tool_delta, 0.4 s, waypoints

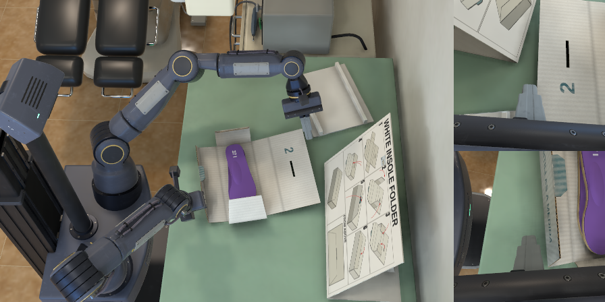R -179 1563 831, 15 90 41, 96 -23 15, 0. L 162 1536 1047, 21 82 -53, -98 18 -11, 0. Base. Camera 1602, -4 84 54, 100 5 0

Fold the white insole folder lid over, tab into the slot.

R564502538502502502501 L515486539498505496500 B500500500
